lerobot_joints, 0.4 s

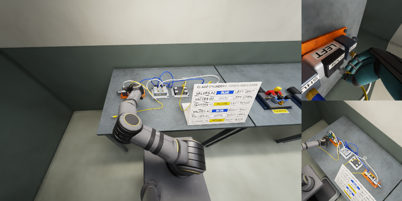R joints -76 66 -65 97 -41 -39 6, 595 283 947, 85 -15 -50, 6 98 -19, 7, tips 15 29 104, 20 49 105, 6 48 105. Torso joints 581. Base. Camera 13 156 1544, 59 -3 -81, -6 -100 0
{"j1.pos": -75.8, "j2.pos": 65.8, "j3.pos": -64.7, "j4.pos": 97.3, "j5.pos": -41.3, "j6.pos": -38.7, "j7.pos": 5.9, "grip.pos": 9, "thumb_x.pos": 15.1, "thumb_y.pos": 28.7, "thumb_z.pos": 104.0, "index_x.pos": 20.2, "index_y.pos": 49.0, "index_z.pos": 104.6, "middle_x.pos": 5.8, "middle_y.pos": 48.2, "middle_z.pos": 105.1, "t1.pos": 581.3, "forward.pos": 0.0, "left.pos": 0.0, "turn_left.pos": 0.0}

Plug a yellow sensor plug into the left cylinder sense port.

{"j1.pos": -75.5, "j2.pos": 66.6, "j3.pos": -64.3, "j4.pos": 97.1, "j5.pos": -40.2, "j6.pos": -38.9, "j7.pos": 5.2, "grip.pos": 0, "thumb_x.pos": 15.2, "thumb_y.pos": 42.7, "thumb_z.pos": 99.0, "index_x.pos": 18.9, "index_y.pos": 42.1, "index_z.pos": 101.9, "middle_x.pos": 5.0, "middle_y.pos": 41.0, "middle_z.pos": 101.8, "t1.pos": 581.3, "forward.pos": -0.1, "left.pos": 0.0, "turn_left.pos": 0.0}
